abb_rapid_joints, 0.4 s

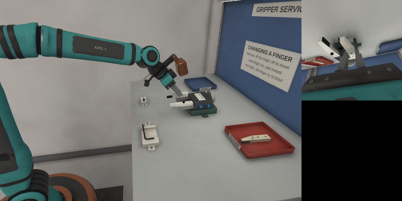R joints 4 0 107 -18 38 30, 774 -92 944, 57 -23 -79, 38 92 0, 21. Base. Camera 330 -656 1291, 41 78 -47, 87 -49 -6
MoveAbsJ [3.9,0.1,106.8,-18.5,37.7,29.8], vmax, fine, tool0;
g_MoveTo 20.8;
Set_base [0.0,0.0,0.0];

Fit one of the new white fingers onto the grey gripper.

MoveAbsJ [3.7,0.6,107.0,-19.9,37.5,31.3], vmax, fine, tool0;
g_MoveTo 0.0;
Set_base [0.2,-0.1,0.0];
